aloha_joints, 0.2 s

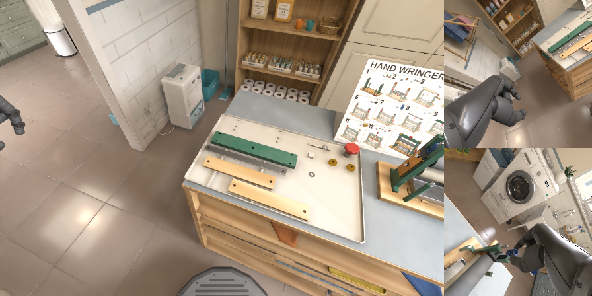R joints 95 77 -79 44 42 -94 54, 287 -821 1101, -24 5 -97, -16 -99 -1, 5, tips 16 32 124, 16 58 126, 7 45 63, -10 43 56, -22 42 51. L joints 103 99 -75 121 100 -77 5, 327 402 1163, 0 0 -100, -94 34 0, 11, tips 15 -28 124, 15 -66 125, 6 -43 74, -10 -40 66, -22 -39 60. Torso joints 351. Base. Head 0 50. Camera 71 -1 1438, 64 0 -77, 0 -100 0
[1.800, 1.736, -1.310, 2.120, 1.751, -1.352, 0.080, 0.12, 0.015, -0.028, 0.124, 0.015, -0.066, 0.125, 0.006, -0.043, 0.074, -0.010, -0.040, 0.066, -0.022, -0.039, 0.060, 1.654, 1.352, -1.386, 0.761, 0.728, -1.637, 0.950, 0.05, 0.016, 0.032, 0.124, 0.016, 0.058, 0.126, 0.007, 0.045, 0.063, -0.010, 0.043, 0.056, -0.022, 0.042, 0.051, 0.351, 0.000, 0.000, 0.000, -0.001, 0.873]

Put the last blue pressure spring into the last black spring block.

[1.800, 1.736, -1.310, 2.120, 1.751, -1.353, 0.080, 0.12, 0.015, -0.028, 0.124, 0.015, -0.066, 0.125, 0.006, -0.043, 0.073, -0.010, -0.041, 0.066, -0.021, -0.039, 0.060, 1.618, 1.363, -1.389, 0.783, 0.748, -1.617, 0.980, 0.00, 0.017, 0.042, 0.121, 0.017, 0.049, 0.123, 0.007, 0.045, 0.063, -0.011, 0.042, 0.056, -0.021, 0.041, 0.052, 0.351, 0.000, 0.000, 0.000, 0.000, 0.873]
